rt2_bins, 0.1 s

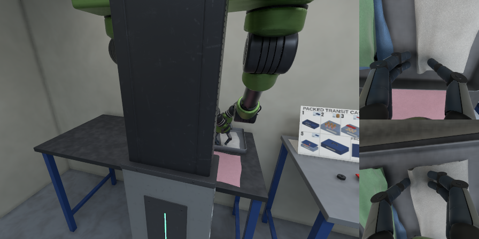R 728 -127 17, 22 7 -97, 2 -100 -7, 34, tips 0 -26 145, 12 25 147, -12 25 147. L 532 -126 18, 17 -3 -98, 0 -100 3, 33, tips 0 26 145, 12 -25 147, -12 -25 147. Base. Camera -477 -129 577, 89 26 -38, 28 -96 1

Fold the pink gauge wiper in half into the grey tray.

0 127 131 128 128 128 128 187 128 128 128 128 128 128 128 128 128 128 130 128 128 128 128 186 128 128 128 128 128 128 128 128 128 128 128 128
